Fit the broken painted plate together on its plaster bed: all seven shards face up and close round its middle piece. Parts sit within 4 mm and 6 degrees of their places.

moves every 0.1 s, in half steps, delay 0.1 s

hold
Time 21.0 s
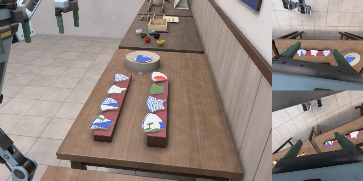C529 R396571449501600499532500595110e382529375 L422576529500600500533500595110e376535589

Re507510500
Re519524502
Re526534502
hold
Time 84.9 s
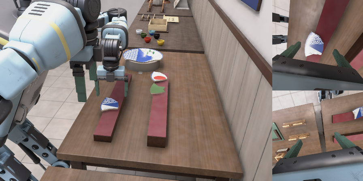C529 R466581397501600499506500600110e432555335 L474637483500600501600500496110e475573558

L500508493
hold
hold
hold
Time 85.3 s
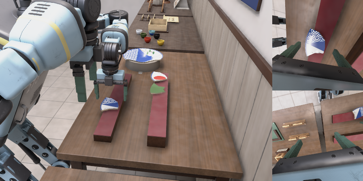C529 R466581398501600500506500600110e432555335 L473638482500600501600500492110e476574557

L501512498
L502526497497498500500
L502534497
L503534500
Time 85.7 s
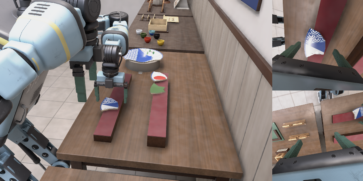C529 R466581397501600500506500600110e432555335 L474643481500600500600500493110e476577557

L501528498
L501518498
L500510500
L502506501
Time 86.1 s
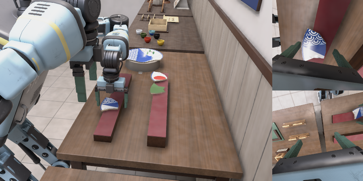C529 R466581397501600500506500600110e432555335 L474647481500600500600500493110e476579557

hold
hold
L500500500500500500460
hold
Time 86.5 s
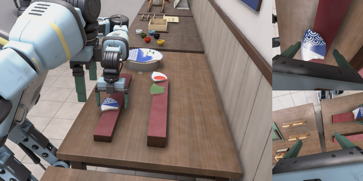C529 R466581398501600500506500600110e432555335 L474648481500600500600500493110e476580557

hold
hold
hold
hold
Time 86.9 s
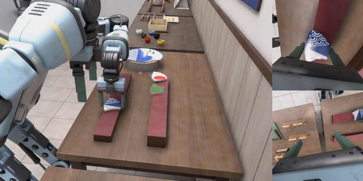C529 R466581398501600500506500600110e432555335 L474648481500600500600500493081e476580557

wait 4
L502488507500498500500
L504474518500494500500
L509464545499486502500
L513462571498480503500e465474574
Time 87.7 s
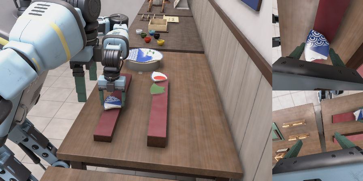C529 R466581397501600500506500600110e432555335 L475644484500600499600500496081e474577562

L521462594498472503500e448476596
L523466608498468503500e435484601
L525472615498466503500e422490604
L525476618498466503500e415498596
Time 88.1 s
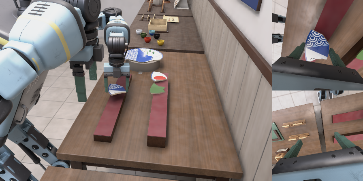C529 R466581398501600500506500600110e432555335 L479637505498600497598503517081e460574583

L527478619499464504500e415498581
L526482621499464504500e415502571
L528484620499464504500e420500557
L526488621498464506500e422508549
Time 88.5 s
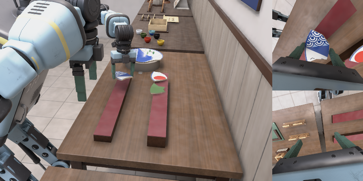C529 R466581397501600500506500600110e432556335 L484633531496600494590506542081e442574599

L528484620499466504500e429504539
L524494622501466506500e442504529
L526498621500464507500
L528496620500464507500
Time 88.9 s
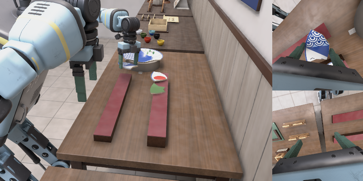C529 R466581398501600500506500600110e432555335 L489630557494599491576511564081e429575606

L527500619501466506500
L525506615501466506500
L523512601501470506500
L519516583499476504500
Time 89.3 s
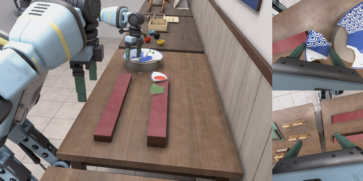C529 R466581398501600500506500600110e432555335 L494631582491599488556515581081e425576607

L513522558500484503500
L509524535502490501500
L505516516
L502508504
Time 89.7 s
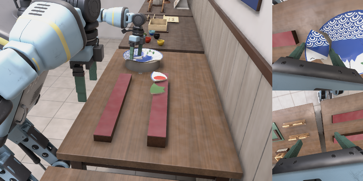C529 R466581398501600500506500600110e432555335 L497635593491599487547516587081e425577607

L500504500
hold
hold
hold
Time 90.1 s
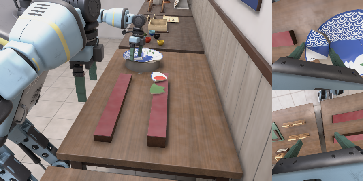C529 R466581398501600500506500600110e432555335 L497636593491599487547516587081e425578607

L501508498499498502500
L503516500
L503522500
L501524498
L500520497e503498500
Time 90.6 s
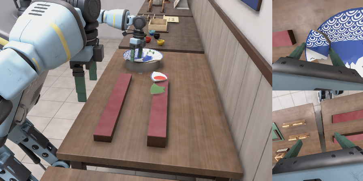C529 R466581398501600500506500600110e432555335 L497640593490599486546517587081e426578607

L500512500e503492500
L500504500e503494500
L500504500500500500510e503500500
L500502500500500500508e503502500
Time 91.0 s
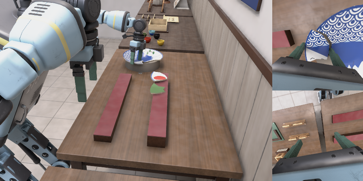C529 R466581397501600500506500600110e432555335 L497642593490599486546517587083e427578607

Le500500500
hold
hold
hold
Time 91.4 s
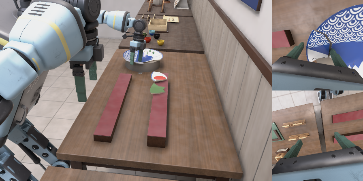C529 R466581398501600500506500600110e432555335 L497642593490599486546517587089e427577607

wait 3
L504494511
L510488520
L510492520
L505498516
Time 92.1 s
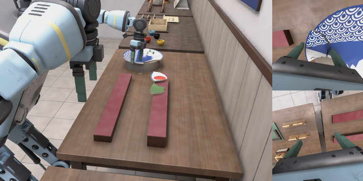C529 R466581398501600500506500600110e432555335 L498641596490599486546517587089e428577606

L500502510
L501502506
L500500500
L498498496
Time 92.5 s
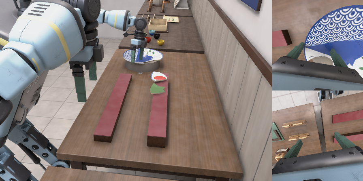C529 R466581397501600500506500600110e432555335 L498641597490599486546517587090e428577606

L498498496
hold
hold
L503484492500504500500
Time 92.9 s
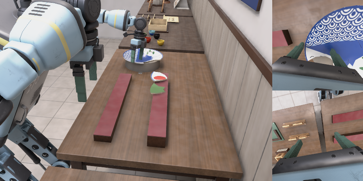C529 R466581397501600500506500600110e432555335 L498641597490599486546517587089e427577607

L511468483501510498500
L526456457501524496500
L541454431502538491521
L554462410503550490500
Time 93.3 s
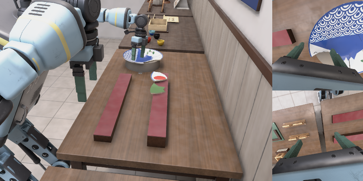C529 R466581398501600499506500600110e432555335 L502634590491599488557515581089e432575605

L560472400503558490500
L561482395505560491500
L561490395505560491500e575484449
L561498395505558491500
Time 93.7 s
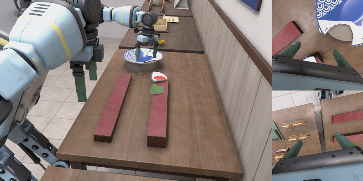C529 R466581398501600499506501600110e432555335 L515628569495600494586508550110e447573596

L560502400503556492500
L551510411505550494500
L543514425505544494500
L530520448502532497500
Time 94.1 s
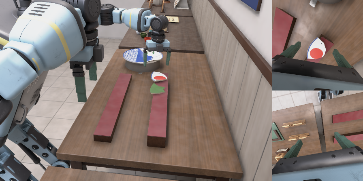C529 R466581397501600499506500600110e432555335 L526629551498600498599503517110e458572586

L520520467501520498500
L509516485501508498500
L505508494501502498500
L500504500
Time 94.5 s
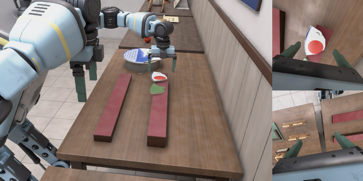C529 R466581398501600499506500600110e432555335 L531633543499600500600501500110e464574579

hold
hold
hold
L499512502
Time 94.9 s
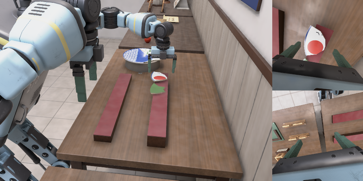C529 R466581398501600500506500600110e432555335 L531633543500600500600500500110e464574579

L496526502
L496534502
L499534502498498499500e498506503
L500528500
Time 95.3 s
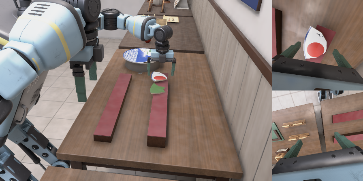C529 R466581398501600500506500600110e432555335 L530639543500600500600500500110e463576580

L500520500
L502512501
L503506500
hold
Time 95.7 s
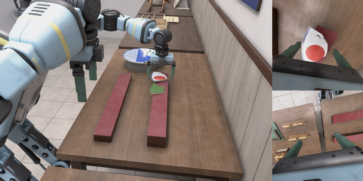C529 R466581398501600500506500600110e432555335 L530642543500600500600500501110e464577580

hold
L500500500500500500463
hold
hold
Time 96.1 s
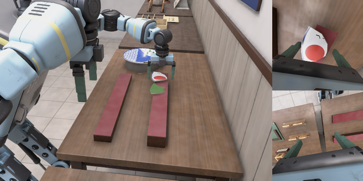C529 R466581398501600500506500600110e432555335 L530642543500600500600500501093e464577579

hold
hold
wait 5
L499486504500496500500
L499474512500488500500
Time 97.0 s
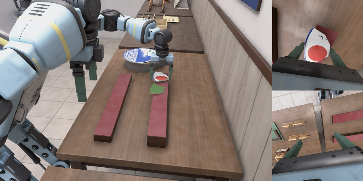C529 R466581398501600500506500600110e432555335 L530642543500600500600500501085e464577579

L495466526497470500500
L492466539494454501500
L491468551493442500500
L489474557493434500500
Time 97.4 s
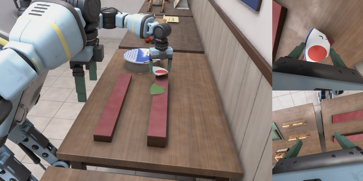C529 R466581398501600500506500600110e432555335 L529635551501600497595500532085e459575585

L488482561493430502500e467490533
L488486561492428504500
L489488560492428504500
L490492563492428504500
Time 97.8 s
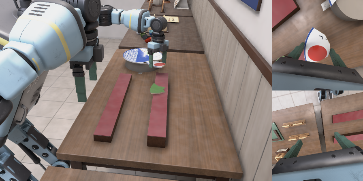C529 R466581397501600500506500600110e432555335 L526631564502600492565505575085e452574592

L490496563494428505500
L488498561492430507500
L486498560492430507500e471500521
L488500561492430507500e470496520
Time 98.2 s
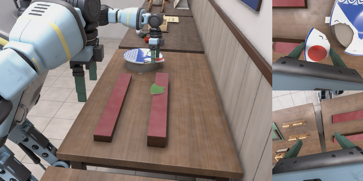C529 R466581398501600500506500600110e432555335 L524631577503599487518512598085e446575596

L489504560491430508500e479498514
L490508558491432508500
L491510551492440507500
L491516544494450508500
